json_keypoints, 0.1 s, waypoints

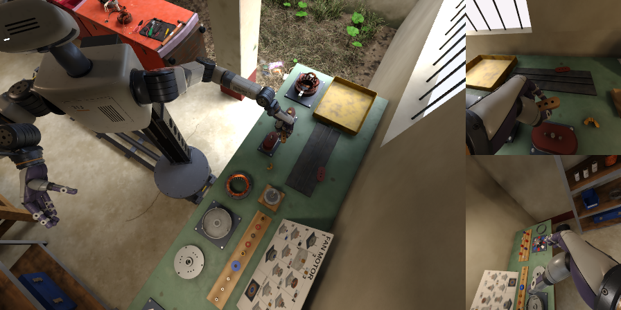R 454 -53 496, 53 73 -43, 66 -67 -33, 96, tips 15 -12 123, 21 106 124, 4 106 125, -13 107 122, -28 104 102. L 110 701 125, 49 -7 -87, -14 -99 0, 9, tips 16 -30 124, 16 -63 125, 7 -45 62, -10 -42 56, -22 -42 51. Base. Camera 590 453 1082, -39 -1 -92, 8 100 -5
{"right": {"points": [390.7, -140.2, 547.9, 415.7, -13.6, 514.7, 492.6, -91.8, 476.9], "thumb": [14.9, -12.0, 123.1], "index": [21.1, 105.6, 124.2], "middle": [3.9, 106.3, 125.3], "ring": [-12.6, 106.7, 121.6], "little": [-28.1, 104.4, 102.2]}, "left": {"points": [51.2, 709.4, 229.6, 107.5, 686.9, 125.0, 111.5, 716.0, 125.1], "thumb": [15.5, -29.6, 123.8], "index": [16.1, -63.0, 125.3], "middle": [6.7, -44.9, 62.2], "ring": [-10.0, -42.1, 56.1], "little": [-21.9, -42.1, 50.6]}, "base": [0.0, 0.0, 0.000]}

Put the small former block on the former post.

{"right": {"points": [390.8, -139.9, 547.5, 415.8, -13.3, 514.3, 492.7, -91.5, 476.5]}, "left": {"points": [50.1, 701.0, 240.8, 102.3, 673.7, 135.8, 108.4, 692.8, 135.7], "thumb": [16.6, -45.7, 119.1], "index": [18.2, -47.0, 120.1], "ring": [-10.5, -41.6, 56.7], "little": [-21.4, -41.7, 50.8]}, "base": [-0.1, -0.1, 0.000]}
